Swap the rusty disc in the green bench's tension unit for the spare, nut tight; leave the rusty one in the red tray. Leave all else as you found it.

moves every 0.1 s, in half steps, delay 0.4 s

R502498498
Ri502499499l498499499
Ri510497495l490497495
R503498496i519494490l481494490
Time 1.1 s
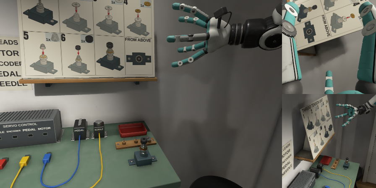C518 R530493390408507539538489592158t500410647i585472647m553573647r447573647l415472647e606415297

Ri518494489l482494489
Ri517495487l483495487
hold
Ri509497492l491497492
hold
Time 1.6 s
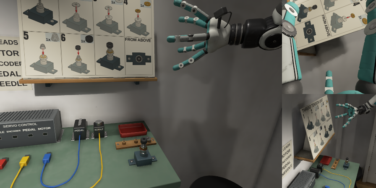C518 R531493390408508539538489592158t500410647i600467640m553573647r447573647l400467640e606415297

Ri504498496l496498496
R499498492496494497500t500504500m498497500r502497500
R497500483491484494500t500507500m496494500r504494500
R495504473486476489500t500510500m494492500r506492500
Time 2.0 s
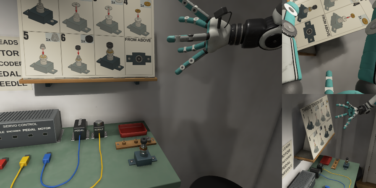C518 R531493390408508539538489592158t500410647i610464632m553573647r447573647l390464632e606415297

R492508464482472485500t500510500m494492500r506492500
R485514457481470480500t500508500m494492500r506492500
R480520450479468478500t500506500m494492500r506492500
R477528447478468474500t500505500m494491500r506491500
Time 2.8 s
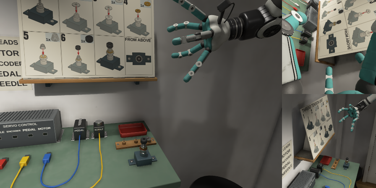C518 R526498377405529507509504599128t500427647i612463629m542558647r458558647l388463629e607415297

R472550463489474458500t500508500m493491500r507491500
R473552467495476457500t500508500m493491500r507491500
R473554469500478455500t500508499m493491496r507491496
R475556471502482456500t500508499m493491492r507490492
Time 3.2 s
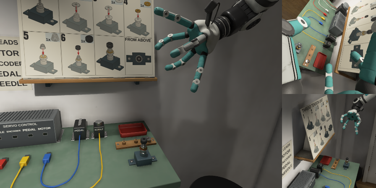C518 R520508367417552481490519598104t500436647i612463629m534547647r466547647l388463629e603416300

R476558476505484458500t500509500m494491489r506491489
R477560478511486459500t500510499m494491490r506492490
R479562478517488462500t500511494m494492493r506492493
R481564482518488465500t500511491m494492497r506492497
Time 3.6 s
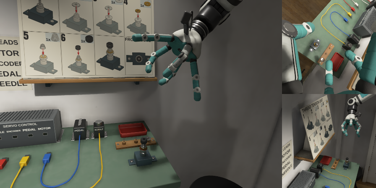C518 R514521360442575467481527594078t500446646i612463629m525535645r475535645l388463629e595420305

R484566485520490469500t500510489m495493499r505493499
R488566488523492474500t500510492
R492564490524492476500t500510496
R493558493524494480500t500508499
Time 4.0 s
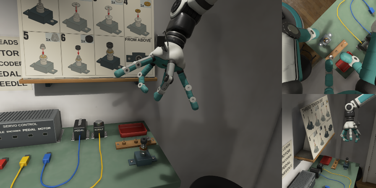C518 R510535356470590470479525595051t500459643i612463629m517524633r483524633l388463629e585424307

R495550495523494484500t500502501
R499538496522494488500t500499499i498501502m497495497r503495497l502501502
R500528498520496491500t500503499i501500500m500500499r500500499l499500500
R500518498513496494500m501501500r499501500
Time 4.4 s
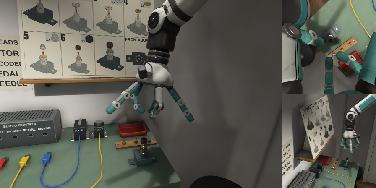C518 R508550355490598484477514596033t500472633i612463629m514519633r486519633l388463629e575428308

R503506496507498497500
R502500498
hold
hold
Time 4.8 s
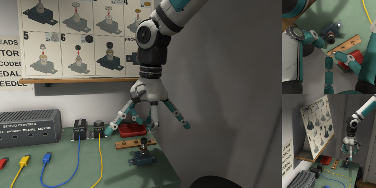C518 R507558355499600498474501597028t500475633i613463629m512517631r488517631l387463629e570431306

hold
hold
R505496497
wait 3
R500504500500542500500
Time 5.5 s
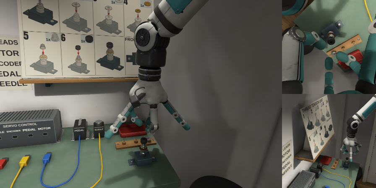C518 R507558355500600500474500596030t500477633i612463630m514518632r486519632l388463630e569431306

R499510504500586500500
R499516506500602500500
R497518506500604500500
R499522504500604500500
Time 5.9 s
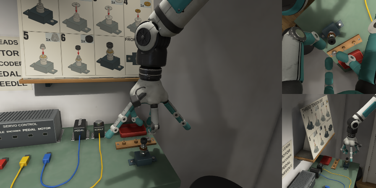C518 R507558355500600500477500597030t500477633i612463630m514518632r486519632l388464630e570431305

R500524502500604500500
R500524500502602500500
R502524498502602500500
R503524496500604500500
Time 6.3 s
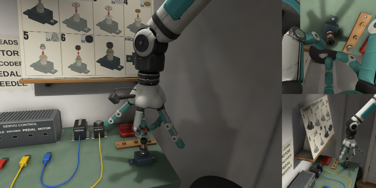C518 R506562356500600500550500587030t500477633i612464630m514518632r486519632l388464630e568433307

R502522498500604500500
R502516498500602500500
R502512498500596500500
R502504498500560500500
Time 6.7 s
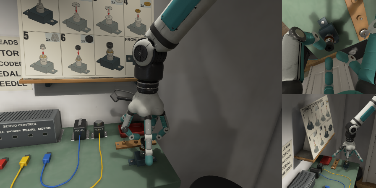C518 R506568357500600500596500528030t500477633i612464630m514518632r486519632l388464630e565436309

R502500498500522500500
hold
hold
R500498498t500502500m499499500r501499500
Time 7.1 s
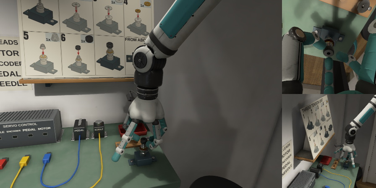C518 R506572357500600500591500458030t500477633i612464630m514518632r486519632l388464630e564438310

Rt500505500m497497500r503497500
hold
Rt500505500m497496500r503496500
Rt500502500m498496500r502496500
Rt500499499m498496500r502496500
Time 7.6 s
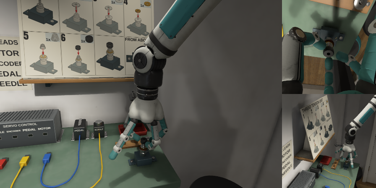C518 R506572357500600500589500454028t500478633i612464630m513518632r487518632l388464630e564438311

Rt500499499m497496500r503496500
Rt500501499m499500500r500500499
Rt500506498i499500500m498498498r501499498l501500500
Rt500509495i497501503m497496495r503496496l503501503
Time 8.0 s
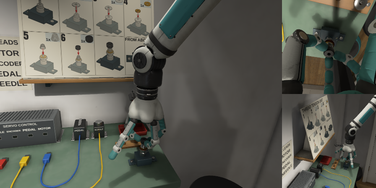C518 R506572357500600500589500454019t500482633i612464630m510514632r490514632l388464630e564438311

R502498498500492500500t500510494i494502505m495493494r505494495l506502505
R502498498500456500500i494502505l506502505
R502498498502416500500t500509494i494502505r505494495l506502505
R502498498502396500500i494502505l506502505
R503498496500394500500m498492495l504501503
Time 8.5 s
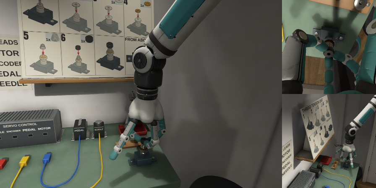C518 R506572357500600500589500454016t500483632i609464633m509513632r491513632l391464633e564438311

R503498496500394500500
R502498498500392500500
R500498498500392500500
R500498498498392500500
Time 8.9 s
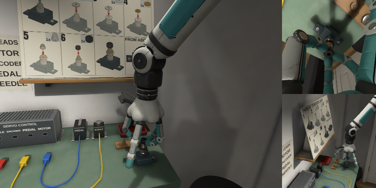C518 R506572357500600500600500505015t500484632i602467638m508513632r490512632l398467638e564438310

R500498498498392502500
R500498498500394502500
R500498498500394500500
R501498496500392500500
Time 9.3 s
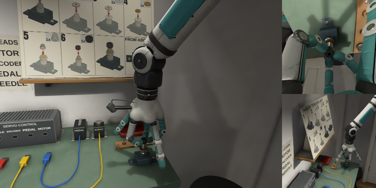C518 R506572357500600501567499575015t500484632i600467640m510513632r491512632l400467640e564438310

R501498496500392500500
R503498496500394500500
R503498496500394500500m495492494l501501500
R503498496500394500500
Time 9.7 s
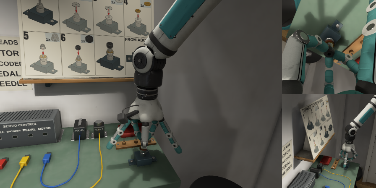C518 R506572357500600500503500600015t500484632i600467640m510513632r491512632l400467640e564438311

R503498496500392500500
R503498496500392500500l505502503
R503498496500394500500l507502504
R503498496500394500500
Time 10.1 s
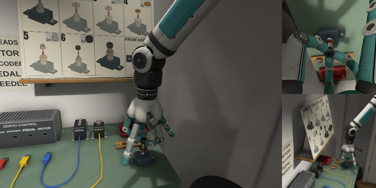C518 R506572357500600500424500565015t500484632i600467640m509513632r491513632l401467640e564438311

R503498496500392500500
R503498496500392500500l503501501
R503498496500394500500
R503498496500394500500
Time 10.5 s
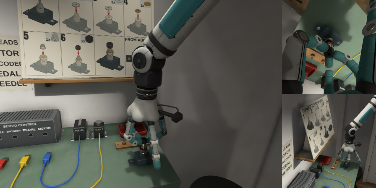C518 R506572357500600500400500491015t500484632i600467640m509513632r491513632l405469642e564438310

R504498499500392500500
R504498499500392500500
R502498498500394500500
R502498498500394500500
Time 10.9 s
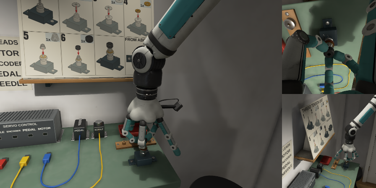C518 R506572357500600500430500429015t500484632i600467640m509513632r491512632l409471644e563438310

R502498498500394502500
R502498498500420502500
R502498498500462500500
hold
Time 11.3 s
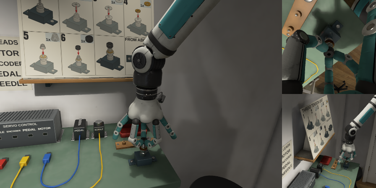C518 R506572357500600500512500401015t500484632i600467640m509513632r491512632l410471645e563438310

hold
Rt500506497m497494496r503496497l501500500
R502498498500502500500t500502499m499498499r501499499l501500500
R502498498500504500500t500499500m500501500r500501500l499500500
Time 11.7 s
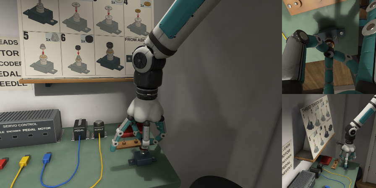C518 R506572357500600500563500422015t500484632i600467640m509513632r491512632l410471645e564438310

R502498498500506500500l499500500
R502498498500516500500m501501500r500501500
R502498498500532500500t500499500r499501500
R502498498500562500500t500498499m501502499r498501499
R502498498500590500500t500498499
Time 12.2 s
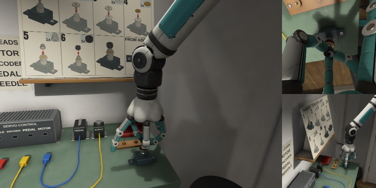C518 R506572357500600500562500422017t500483633i600467640m509514633r490513632l411471645e564438310

R502498498500604500500m501501500r499501500
R502498498500608500500i506498496l490497494
R500498498500608500500t500500501i509497493r500501501l485495491
R500498498500608500500i509497493l484495490
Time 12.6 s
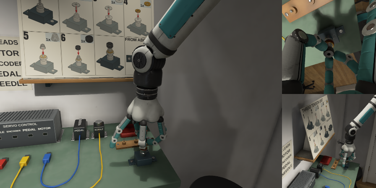C518 R506571357500600500540500408020t500481633i600467640m510515632r490515632l410471645e564438310

R502498498500608500500i507498494l487496491
R502498498500606498500l492497493
R502498498500606498500i504499496l495498495
R500498498500608500500
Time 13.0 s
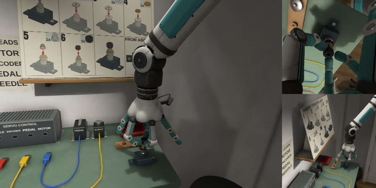C518 R506572357500600500463500407023t500480632i604466637m511516632r489515632l402468640e564438311

R502498498500608500500i504499496
R502498498500608500500i504499496
R502498498502606500500
R502498498500606500500
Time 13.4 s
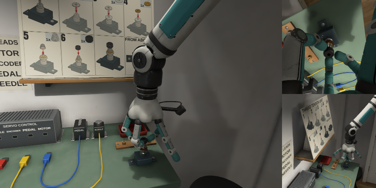C518 R506572357500600500408500462023t500480633i609465633m511516632r489516632l389464631e564438311

R500498498500608500500
R500498500500608500500
R500498498500608500500
R502498498500608500500
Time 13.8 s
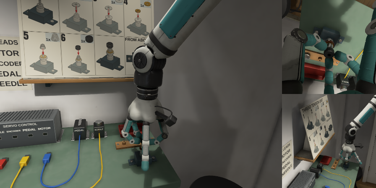C518 R506572357500600500408500540023t500480633i609465633m511516632r489516632l388463629e564438310

R502498498500606500500
R502498498500606500500
R502498498500608500500
R502498498500608500500
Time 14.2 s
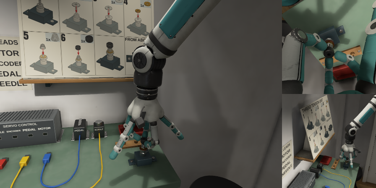C518 R506572357500600500465500594023t500480633i609465633m511516632r489516632l388463629e564438310

R502498498500608500500
R502498498500606498500
R502498498500606498500
R500498498502608500500
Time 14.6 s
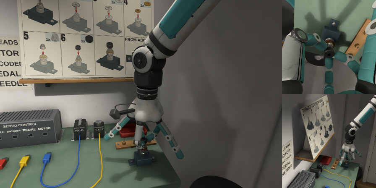C518 R506572357500600500543500590023t500480633i609465633m511516632r489516632l388463629e564438311

R502498498502608500500
R503498496500606500500
R502498498500586500500
R500498498500546500500
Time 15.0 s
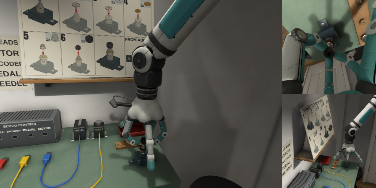C518 R506572357501600500595500533023t500480633i609465633m511516632r489516632l388463629e563438311

hold
hold
hold
Rt500503499m499498500r502498500
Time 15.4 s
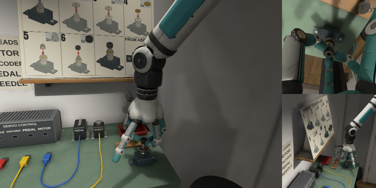C518 R506572357500600500592500460023t500480633i609465633m511516632r489516632l388463629e564438311

R502498498500496500500t500505499m498496500r503496500
R502498498500484500500t500505500m497496500
R502498498500466500500t500499500m500500501r501498500
R502498498500436500500t500501498i503499497m499499498r501499498l501500501
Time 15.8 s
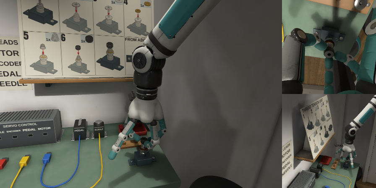C518 R506572357500600500589500455023t500480633i609465633m511516632r489516632l388463629e564438311

R502498498500408500500t500504496i501499499m498497496r502497496l504501503
R502498498500396502500t500506496i497501502m497495496r503496496l506502505
R502496498500394502500i495501504l506502505
R502496498500392500500i495502504l506502505
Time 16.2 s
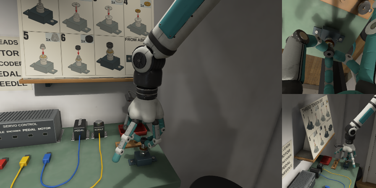C518 R506572357500600500596500472018t500482633i609465633m510514633r490513633l388463629e564438311

R500496498500392500500i497501502l506502505
R500496498500392502500i498501501l506502504
R502496498500392502500l506502504
R502496498500392500500i501499499l506502504
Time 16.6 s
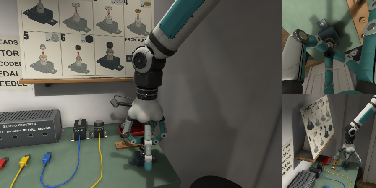C518 R506572357500600500589500546016t500483632i603466638m510513632r491513632l394465634e564438311

R502496498500394500500l507502504
R500496498500394500500l507502504
R502496498500392502500l507502504
R503496496500392502500
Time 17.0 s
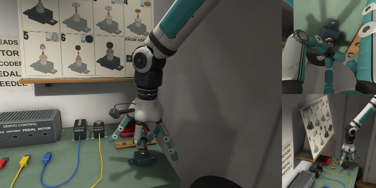C518 R506572357500600500528500596016t500484632i596469642m510513632r491513632l401468639e564438311

R503496496500392500500
R503496496500392500500
R503498496500392500500
R502496498500394500500
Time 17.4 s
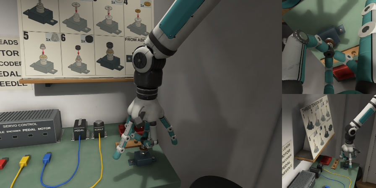C518 R506572357500600500451500587017t500484632i596468643m510513632r490513632l409470644e564438311

R502496498500394500500
R503498496500392500500
R503496496500392502500
R502496498500392502500
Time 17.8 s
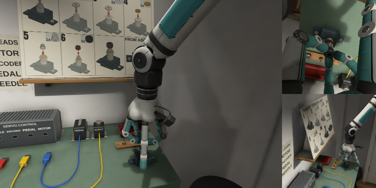C518 R506572357500600500406500534017t500484632i596468643m510514632r490513632l410470645e564438311

R502496498502392500500
R502496498502392500500
R502496498500394500500
R502498498500394500500r504497497
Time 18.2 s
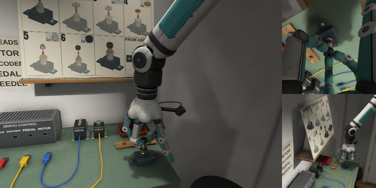C518 R506572357500600499415499448016t500484632i596468643m509513632r490513632l411470645e564438311

R502498498500392502500
R502496498500392502500
R502496498500392500500
R502496498500412500500
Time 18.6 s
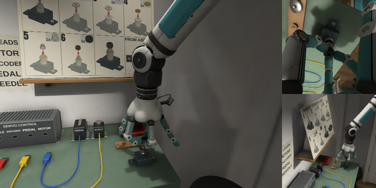C518 R506572357500600500478500403016t500484632i596468643m509513632r490513632l411470645e564438311

R502496498500454500500
hold
hold
hold
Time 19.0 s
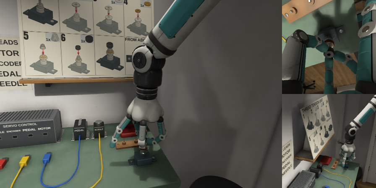C518 R506572357500600500554500416016t500484632i596468643m509513632r491513632l411470645e564438310

hold
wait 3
Rt500503498i502500499m499498498r502498498
Rt500501500i501500500m500499500r500499500
R502496498500502500500t500499500m500501500r500501500
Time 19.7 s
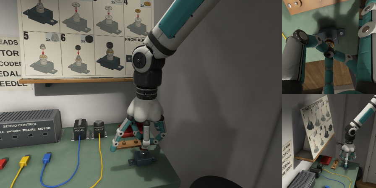C518 R506571357500600500563500422016t500484632i596468643m510513632r491513632l411470645e564438310

R502496498500506500500m500501500r500501500
R502496498500516500500t500499499i499500500m501501499r500501499
R502496498500532500500t500499499i499500501r499501499
R502498498500562500500t500499500i502499499m501501500l497499499
R502498498502592500500t500499500r499501500
R502498498502604500500i504499497l494498497
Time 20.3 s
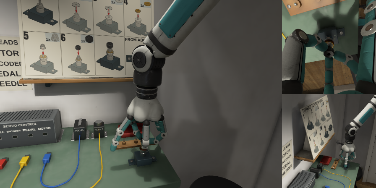C518 R506571357501600500560499420020t500482632i596469642m510515633r490514633l411470645e564438310

R500498498500606500500i506498496l492498495
R500498498500608500500i509497493l488496491
R502498498500608500500i508498494l487496490
R502498498500608500500t500499501i511497491l488496491
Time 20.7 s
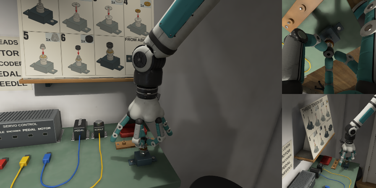C518 R506571357500600500512500401022t500481632i598468641m511515632r489515632l407470644e564438310

R502498498500608500500
R500498498500608500500l496499496
R500498498500606500500i504499496r500500501l498500498
R502498498500606500500l498500498
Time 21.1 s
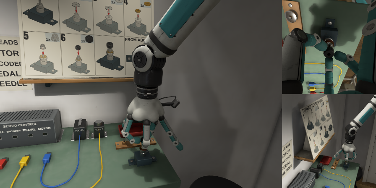C518 R506571357500600500437500422022t500481632i603466637m511515632r489516632l394465635e564438310

R502498498500608500500i502499498l498499498
R502498498500608500500i504498496
R500498498500606500500i504499496l496499496
R502498498500606500500i501500499
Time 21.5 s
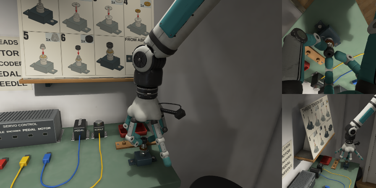C518 R506571357500600500400500491023t500480633i611464631m511515632r489516632l390465632e564438310

R502498498500608500500
R502498498500608500500i502499498
R500498498500608500500
R500498498500608500500i502499498
